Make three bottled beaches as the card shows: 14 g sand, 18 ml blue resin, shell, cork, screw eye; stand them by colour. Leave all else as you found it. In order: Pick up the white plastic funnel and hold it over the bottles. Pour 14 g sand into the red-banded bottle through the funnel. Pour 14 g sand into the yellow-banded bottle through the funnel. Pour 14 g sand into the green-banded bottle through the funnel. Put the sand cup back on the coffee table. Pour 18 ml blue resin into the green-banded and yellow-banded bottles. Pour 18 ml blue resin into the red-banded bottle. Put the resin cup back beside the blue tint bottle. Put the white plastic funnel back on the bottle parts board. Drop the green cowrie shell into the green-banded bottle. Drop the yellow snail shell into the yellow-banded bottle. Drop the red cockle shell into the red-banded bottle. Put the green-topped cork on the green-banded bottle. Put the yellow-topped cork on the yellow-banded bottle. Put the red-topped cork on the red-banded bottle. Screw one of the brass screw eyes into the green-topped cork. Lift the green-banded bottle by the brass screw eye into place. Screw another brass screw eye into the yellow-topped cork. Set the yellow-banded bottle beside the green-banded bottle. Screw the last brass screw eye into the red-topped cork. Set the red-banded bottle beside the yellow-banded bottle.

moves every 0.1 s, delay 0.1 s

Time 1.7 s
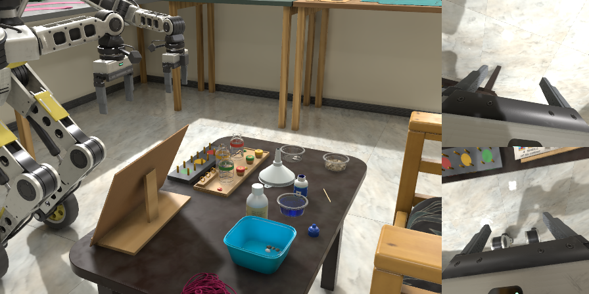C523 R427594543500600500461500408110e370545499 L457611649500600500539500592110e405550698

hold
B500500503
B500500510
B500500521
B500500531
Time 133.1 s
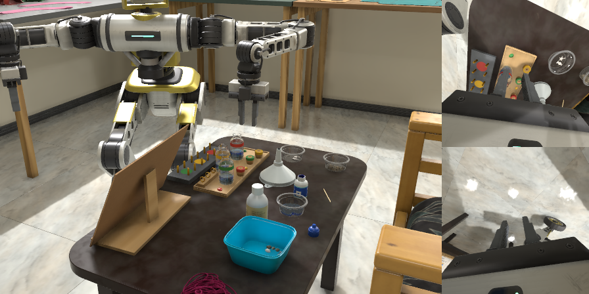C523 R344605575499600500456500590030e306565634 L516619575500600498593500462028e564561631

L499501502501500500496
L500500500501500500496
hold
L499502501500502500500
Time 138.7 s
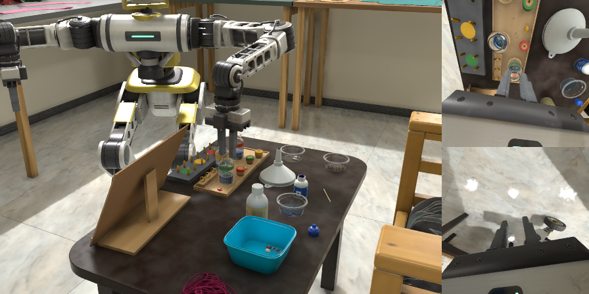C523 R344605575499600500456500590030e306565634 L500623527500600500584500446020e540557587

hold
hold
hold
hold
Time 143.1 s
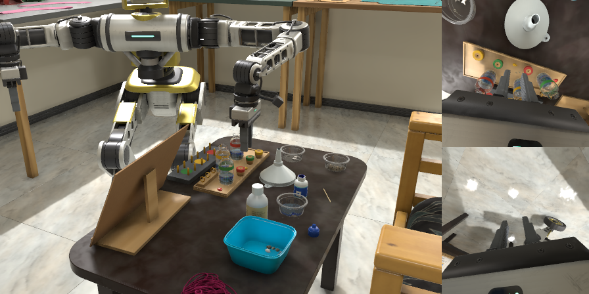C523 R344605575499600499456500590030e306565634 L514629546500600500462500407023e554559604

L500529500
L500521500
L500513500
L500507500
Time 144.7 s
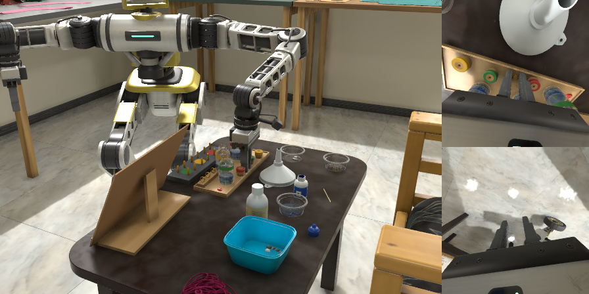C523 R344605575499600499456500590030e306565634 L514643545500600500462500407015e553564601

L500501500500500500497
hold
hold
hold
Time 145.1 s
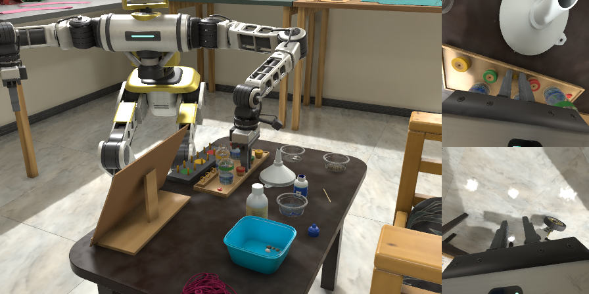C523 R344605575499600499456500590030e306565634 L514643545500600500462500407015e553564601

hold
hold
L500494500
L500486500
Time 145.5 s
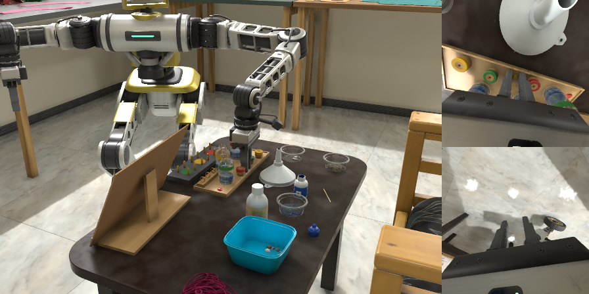C523 R344605575499600499456500590030e306565634 L514643545500600500462500407015e553564601

Re500501500 L500473500e503489505
L499462500e502486504
L495457499
L487460499
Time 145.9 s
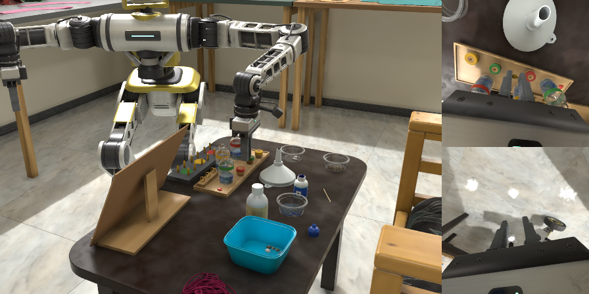C523 R344605575499600499456500590030e306565634 L514632545500600500462500407015e554560603

L474471498
L464484497
L469492498
L480496499
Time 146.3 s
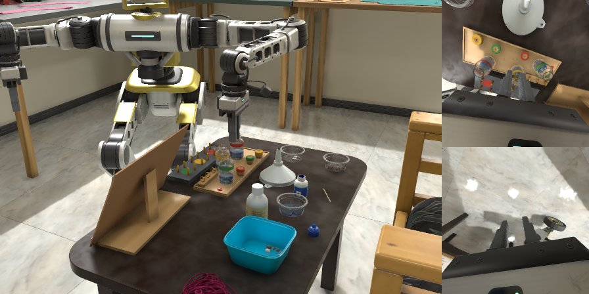C523 R344605575499600500456500590030e306565634 L503619545500600500462500407015e551556599

L490498499
hold
hold
hold
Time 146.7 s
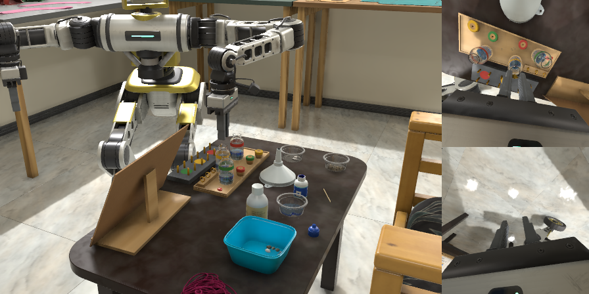C523 R344605575499600499456500590030e306565634 L498618544500600500462500407015e548556596

hold
hold
hold
hold
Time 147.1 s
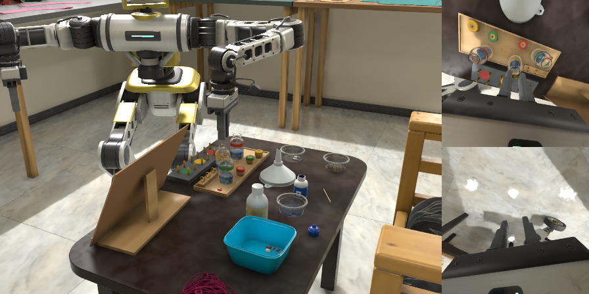C523 R344605575499600499456500590030e306565634 L498618544500600500462500407015e548556596

hold
L500503500
L499507500
L499511500e499499499
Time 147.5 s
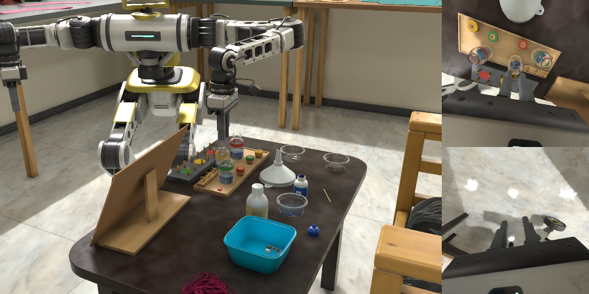C523 R344605575499600499456500590030e306565634 L498618544500600500462500407015e548556596

L500512500
L500508499
L500506500500500501500
L500503500
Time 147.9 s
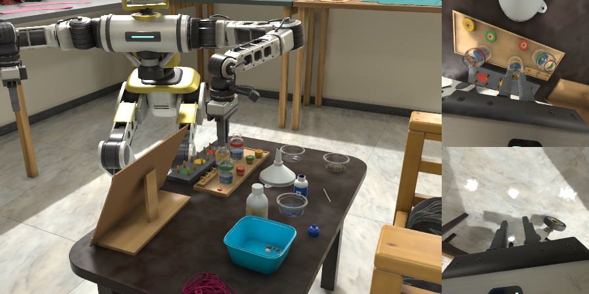C523 R344605575499600500456500590030e306565634 L498622544500600500462500407015e548556595

L500501500500500500508
hold
hold
hold
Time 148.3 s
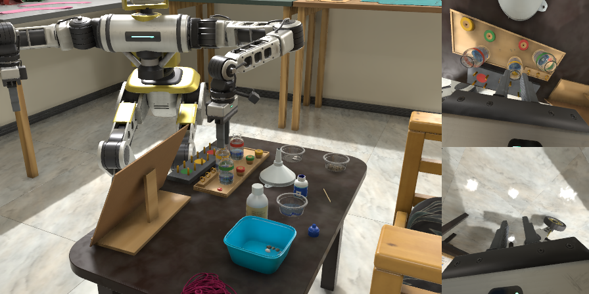C523 R344605575499600499456500590030e306565634 L498623544500600500462500407023e548557595

hold
hold
hold
hold
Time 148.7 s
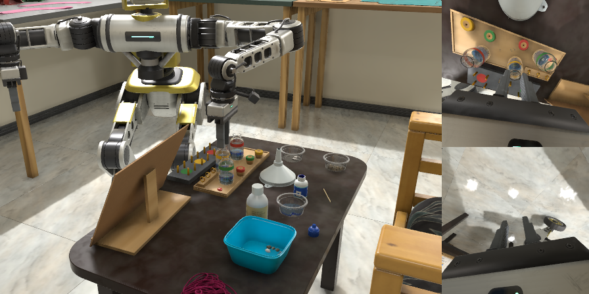C523 R344605575499600499456500590030e306565634 L498623544500600500462500407023e548557595

hold
hold
hold
hold
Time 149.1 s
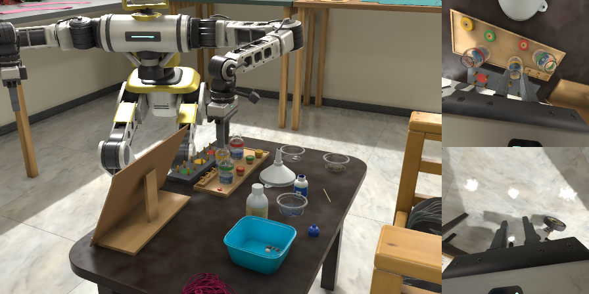C523 R344605575499600500456500590030e306565634 L498623544500600500462500407023e548557595

hold
hold
hold
hold
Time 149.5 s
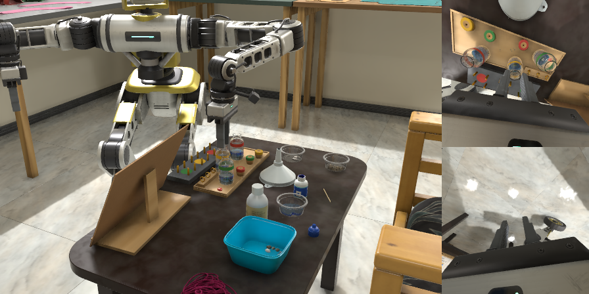C523 R344605575499600500456500590030e306565634 L498623544500600500462500407023e548557595

hold
hold
L500493499
L500486495500497500500
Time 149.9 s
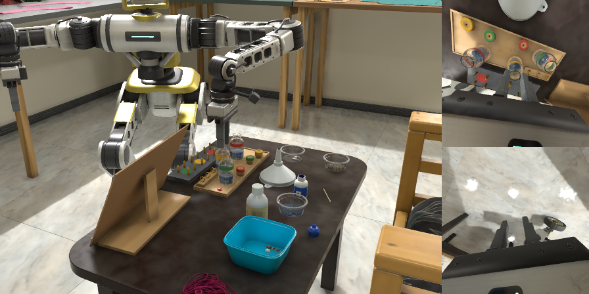C523 R344605575499600499456500590030e306565634 L498623544500600500462500407023e548557595

L498488475500488500500
L496495455500478500500
L495499446500473500500
L495501446500473500500
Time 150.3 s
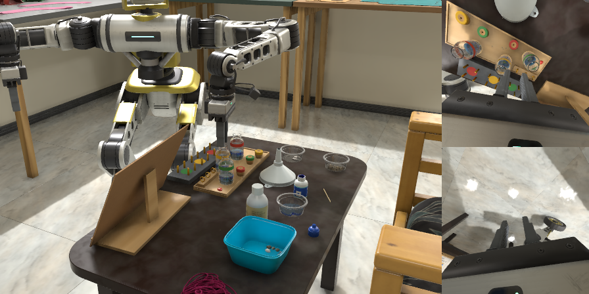C523 R344605575499600499456500590030e306565634 L497619534500600500480500402023e542555589

L495501458499479500500e468501474
L497501473499487499500e478498485
L499501486499493499500
hold
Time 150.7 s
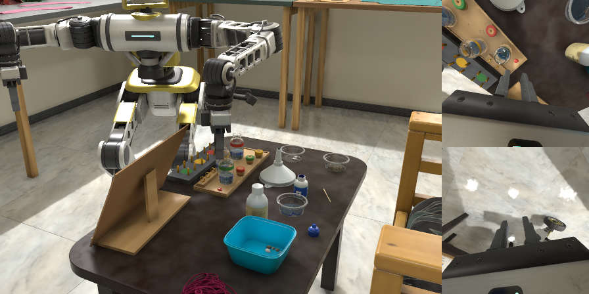C523 R344605575499600499456500590030e306565634 L495619515500600500511500401023e529556578

hold
hold
hold
hold
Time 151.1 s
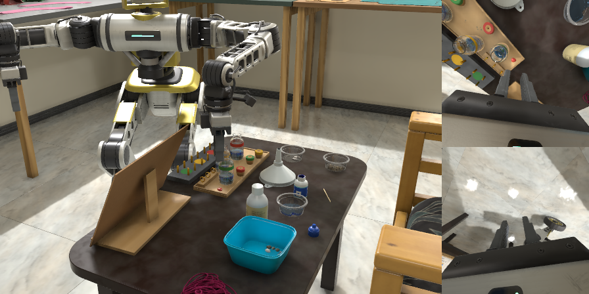C523 R344605575499600500456500590030e306565634 L495619514500600500513500401023e528556578

hold
hold
hold
hold
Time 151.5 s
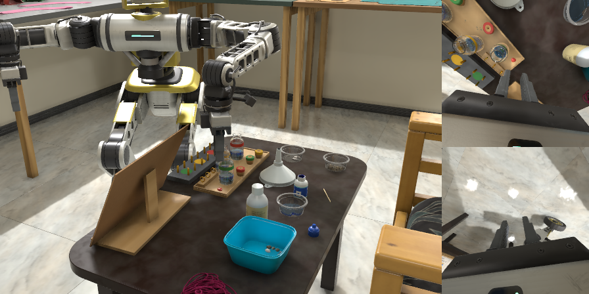C523 R344605575499600500456500590030e306565634 L495619514500600500513500401023e528556578

hold
hold
L500500500500494501500
L501500501500485501500
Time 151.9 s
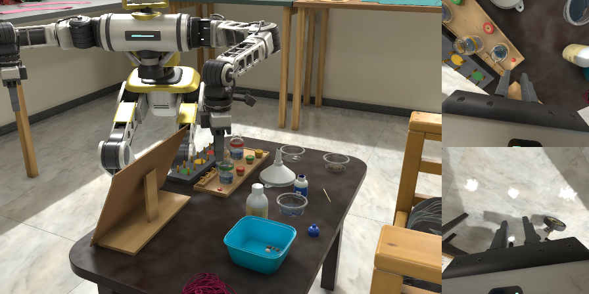C523 R344605575499600499456500590030e306565634 L495619514500600500513500401023e528556578

L501500502500475500500
L500500503500466500497
L501500503500462500500
L501502503500462500500e501498500
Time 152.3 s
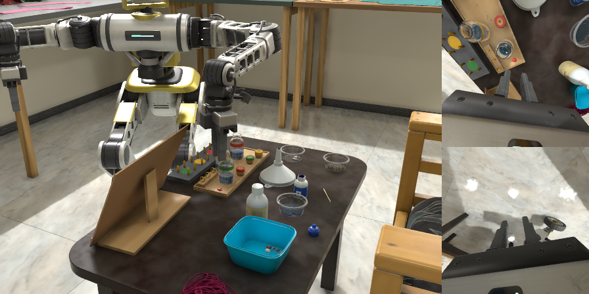C523 R344605575499600499456500590030e306565634 L495619515500600499548500412020e529556578

L500512502500469500500
L500524501500478501500
L501536501500488501500
L501540500e496515496
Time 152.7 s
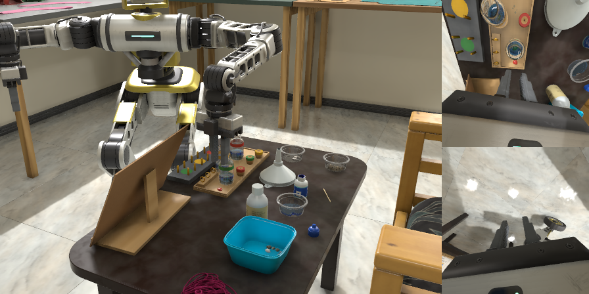C523 R344605575499600500456500590030e306565634 L495625516500600499582500443020e530558579

L500537500
L499529500500501500500
L500519500
L500509500
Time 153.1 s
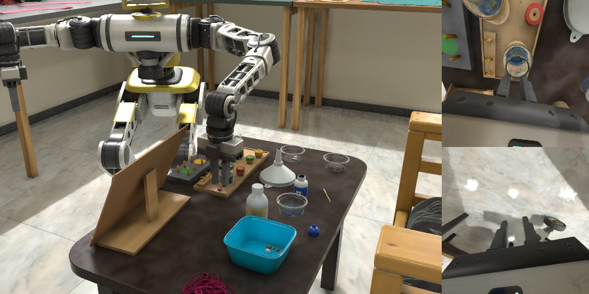C523 R344605575499600499456500590030e306565634 L495641516499600500584500446020e528565577

L500503500
L500501500500500500497
hold
L500501500500500500497
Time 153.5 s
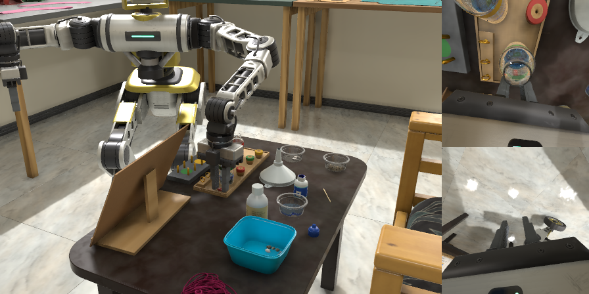C523 R344605575499600499456500590030e306565634 L495643516499600499584500446018e527566577

hold
L500501500500500500497
hold
L500501500500500500497
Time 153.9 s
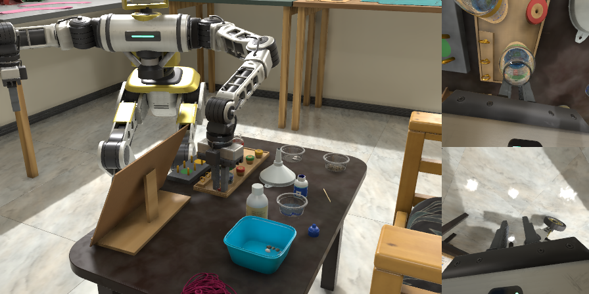C523 R344605575499600499456500590030e306565634 L495643516500600499584500446014e527566577

hold
hold
hold
hold
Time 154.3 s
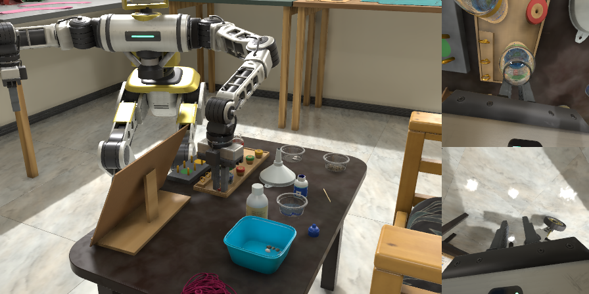C523 R344605575499600499456500590030e306565634 L495643516500600499584500446014e527566577

hold
hold
L500492500
L500481500
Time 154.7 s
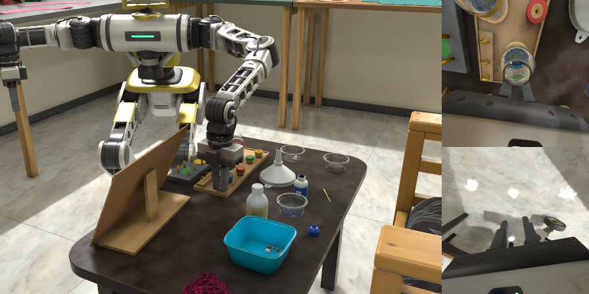C523 R344605575499600499456500590030e306565634 L495643516500600499584500446014e527566577

L500465499
L501455503
L504457516e518477513
L508467530e526480520
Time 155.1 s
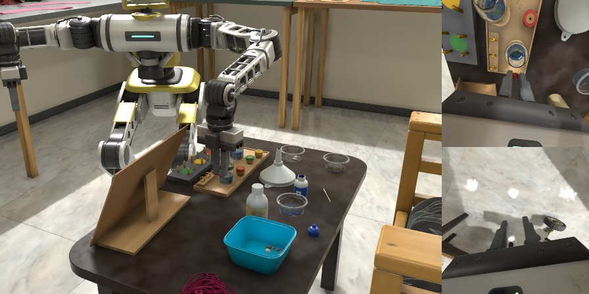C523 R344605575499600500456500590030e306565634 L496629517500600499584500446014e530560579

L512481543e534487530
L514492552
L515497556
L515498557
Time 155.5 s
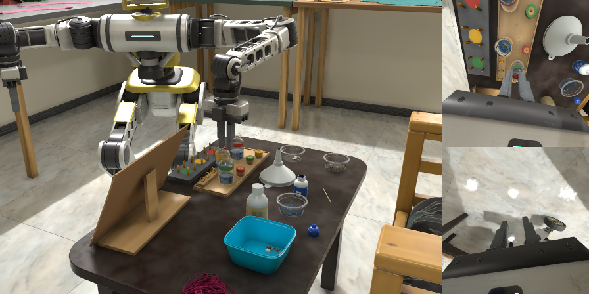C523 R344605575499600500456500590030e306565634 L500619534500600499584500446014e544554591

L514498556
L513498553
L510498540
L507499526
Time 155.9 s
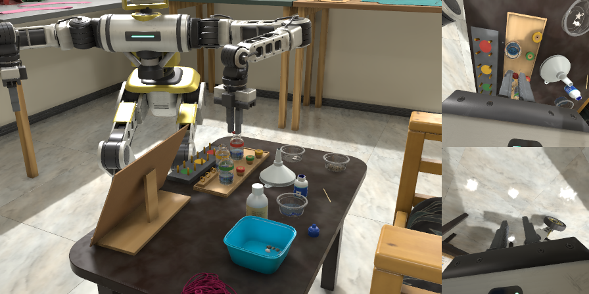C523 R344605575499600500456500590030e306565634 L507618558500600499584500446014e557557610

L504500513
hold
hold
hold
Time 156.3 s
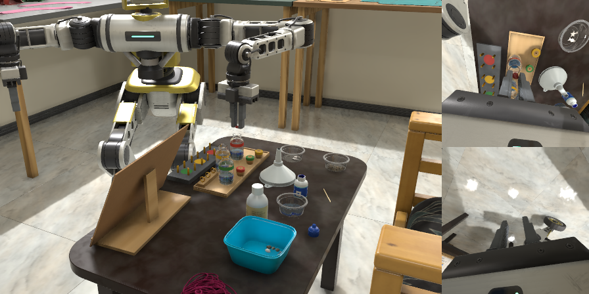C523 R344605575499600500456500590030e306565634 L509618565500600499584500446014e560558617

hold
hold
hold
hold
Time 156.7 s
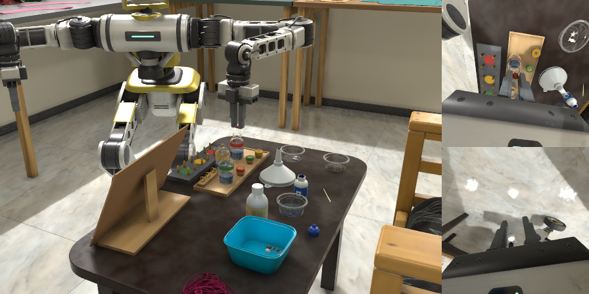C523 R344605575499600499456500590030e306565634 L509618565500600499584500446014e560558617

hold
hold
L500503501
L499506502501500500500
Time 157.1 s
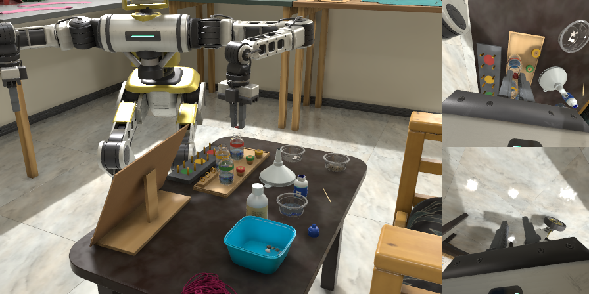C523 R344605575499600499456500590030e306565634 L509618565500600500584500446014e560558617

L499510502
L500512501
L500509500
L500505500
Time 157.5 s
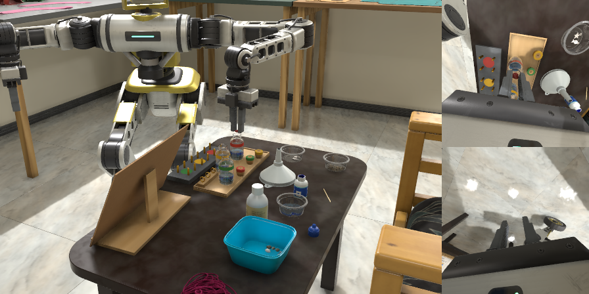C523 R344605575499600499456500590030e306565634 L509622566500600501584501446014e560559616

L500503500
L500501500500500500508
hold
hold
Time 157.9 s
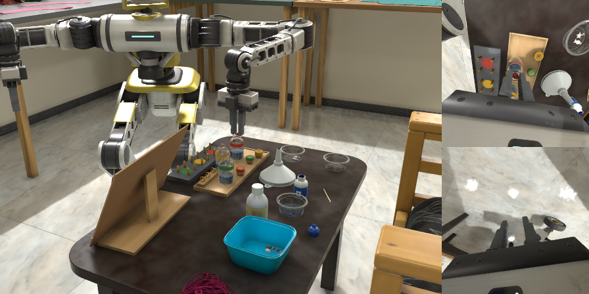C523 R344605575499600499456500590030e306565634 L509623566500600500584501446019e560559616

hold
hold
hold
hold
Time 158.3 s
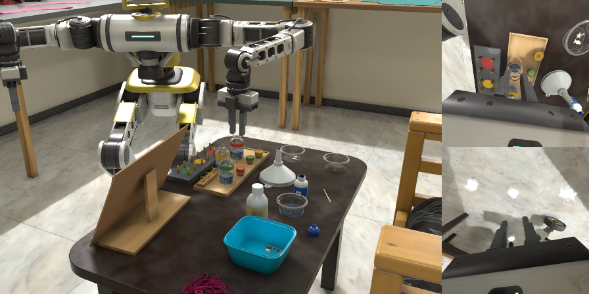C523 R344605575499600499456500590030e306565634 L509623566500600500584501446022e560559616

hold
hold
hold
hold
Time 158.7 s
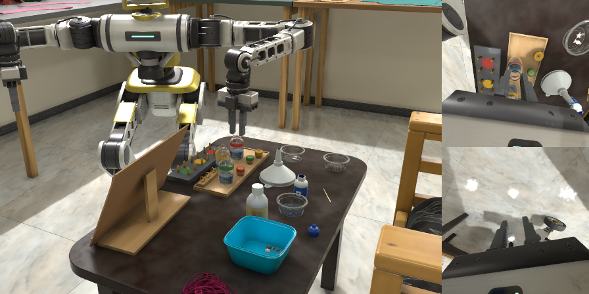C523 R344605575499600499456500590030e306565634 L509623566500600500584501446022e560559616

hold
hold
L500495500
L501490499500498499500
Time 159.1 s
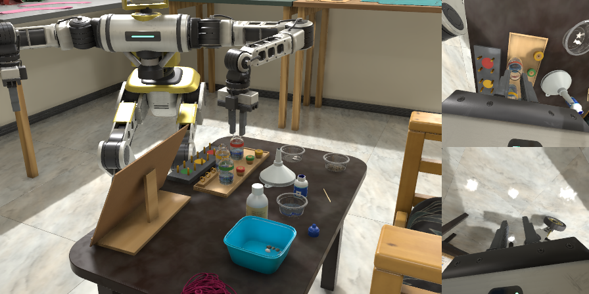C523 R344605575499600499456500590030e306565634 L509623566500600500584501446022e560559616

L507488493500488499500e499495499
L514489485500478500500e499493499
L517492482500472500500
L517495482500472500512
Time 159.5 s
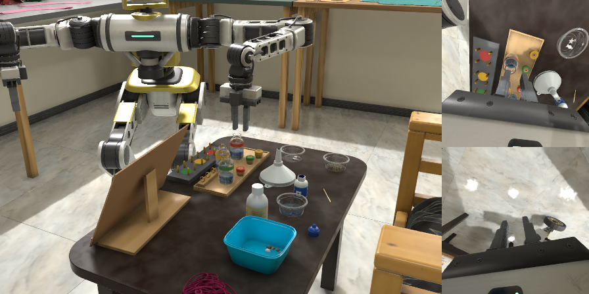C523 R344605575499600499456500590030e306565634 L512618563500600500592500461022e560557616

L514497486500478500500
L509498491499486500500
L504499496499494499500
hold
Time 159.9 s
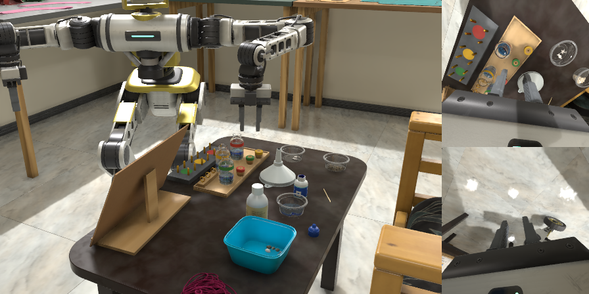C523 R344605575499600500456500590030e306565634 L518617556500600500600500494034e559557615

L500500500500500500500
hold
hold
hold
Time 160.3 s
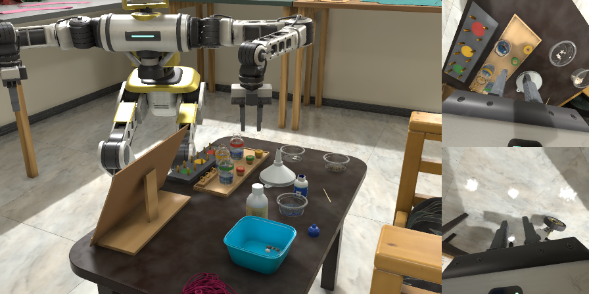C523 R344605575499600499456500590030e306565634 L518617556500600500600500496034e559557615

hold
hold
hold
hold
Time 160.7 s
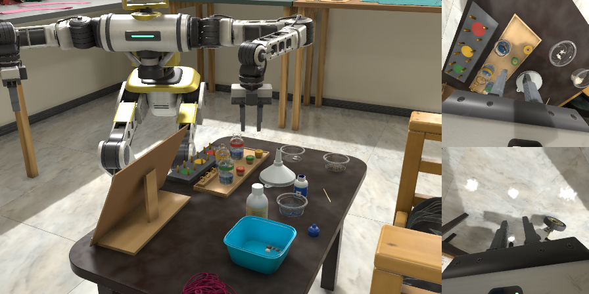C523 R344605575499600499456500590030e306565634 L518617556500600500600500495034e559557615

hold
hold
hold
L500506500
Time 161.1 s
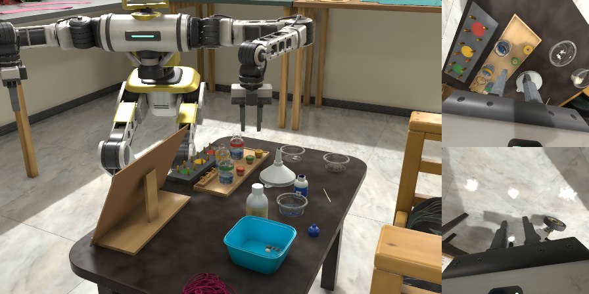C523 R344605575499600499456500590030e306565634 L518617556500600500600500495034e559557615

L500512501
L500522501
L499530501
L499535501500500501500
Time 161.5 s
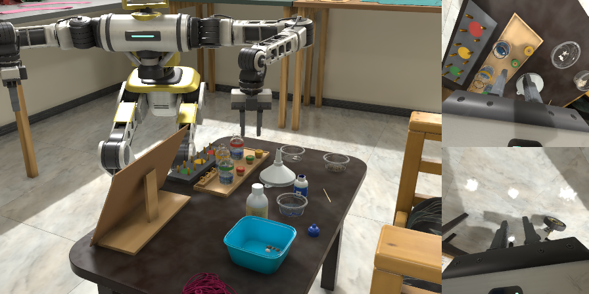C523 R344605575499600499456500590030e306565634 L518622556500600500600500495034e559558615

L500534500
L500528500500500500500
L500520500
L500512500
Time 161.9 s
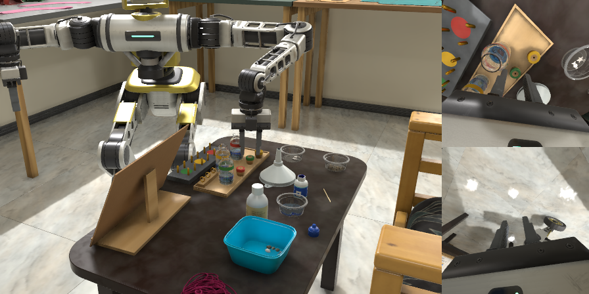C523 R344605575499600499456500590030e306565634 L518637557500600500600500495034e558561612

L500506500
L500503500
hold
hold
